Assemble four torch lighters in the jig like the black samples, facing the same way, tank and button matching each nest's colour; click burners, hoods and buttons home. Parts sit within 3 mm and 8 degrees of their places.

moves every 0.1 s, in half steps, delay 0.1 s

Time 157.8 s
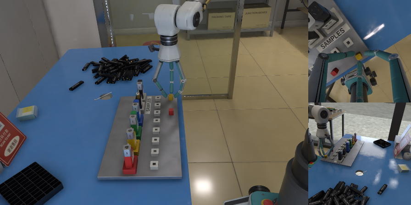C533 R511630461500600500593500537029t500479699i518511699m482510699e576532521

hold
hold
Rt500502500i499499500m502499500
Rt500508500i494496500m507496500
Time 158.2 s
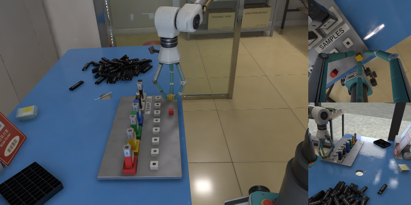C533 R511631461500600500593500537029t500479699i518511699m482510699e576533521

Rt500503500i498499500m501499500
Rt500504499i494497499m506496498
R501494497t500506498i492496498m509494497
R497480493e497488499
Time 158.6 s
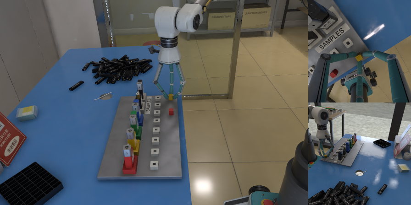C533 R511631461500600500593500537020t500484699i514508699m486508699e576533521

R492462479t500506498e490480497
R479450450500498500500i498499499m505495498e460476483
R465446417500496500500t500504499i499499499m503496498e431476470
R451450392500496500500e403476451
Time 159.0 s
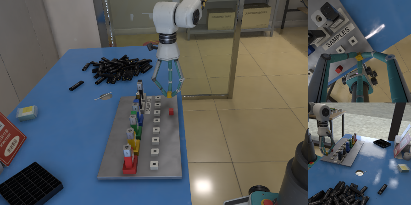C533 R509626457500600500593500538015t500485699i511506698m488508699e573530520

R444452378500494500500m504495498
R444456372500494500500
R443458370500494500500
R443460370500494500500e396480415
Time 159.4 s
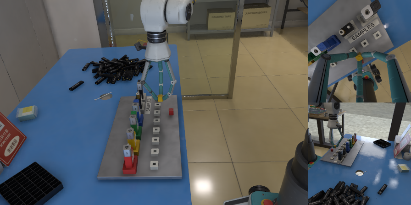C533 R500619438500600500591500541015t500485699i511506698m488508699e556526511

R443460370498494501500e402478408
R440458369498494501500
R443460370498494501500i499499500m503494499
R443462370
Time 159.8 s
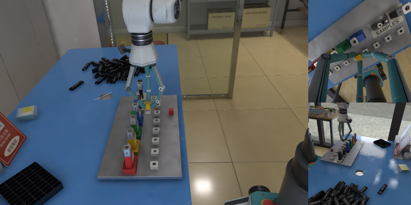C533 R490612417500600500590500544015t500485699i511506698m488508699e539523496

R445468375501496502500
R455484395501496502500e442496408
R466500421e459502430
R480506452
